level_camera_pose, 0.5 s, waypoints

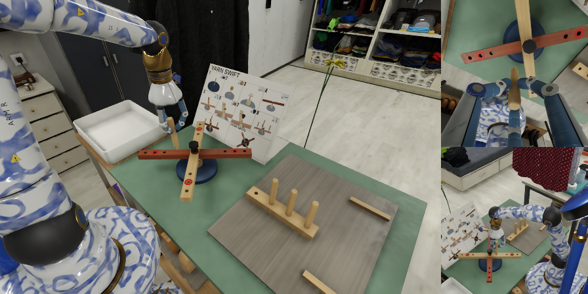R -163 375 570, 1 100 -1, 73 -1 -69, 13, tips 0 -14 146, 12 7 146, -13 8 146. Base. Camera 1419, -2 63 78, 100 4 0
R459594393501600499573499431013t500500500i500500500m500500500 B500500500

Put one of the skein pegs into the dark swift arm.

R436597402500600499583499445000t500509496i490495495m512493494
